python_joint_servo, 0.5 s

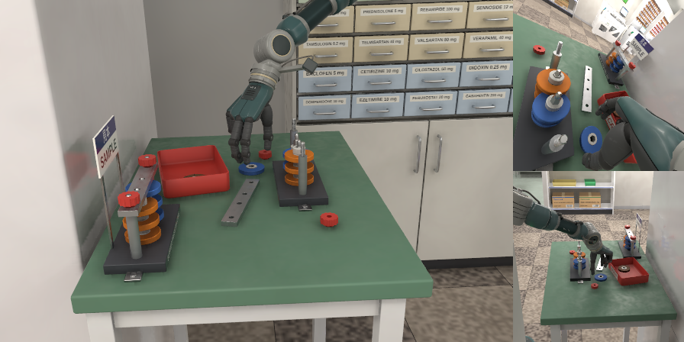R joints 76 38 -108 79 105 -29 -32, 582 -81 50, -2 0 -100, 49 87 -1, 72, tips 15 3 124, 24 90 125, 6 90 126, -10 40 66, -21 39 59. Torso joints 826. Camera 452 920 406, 12 -92 -37, -99 -12 -3
arm.servo_j([1.324, 0.658, -1.888, 1.371, 1.835, -0.498, -0.563])
arm.gripper.move(0.072)
arm.move_thumb(0.015, 0.003, 0.124)
arm.move_index(0.024, 0.090, 0.125)
arm.move_middle(0.006, 0.090, 0.126)
arm.move_ring(-0.010, 0.040, 0.066)
arm.move_little(-0.021, 0.039, 0.059)
torso.move(0.826)

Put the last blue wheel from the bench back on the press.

arm.servo_j([1.225, 0.627, -1.778, 1.236, 1.948, -0.578, -0.833])
arm.move_little(-0.022, 0.039, 0.059)
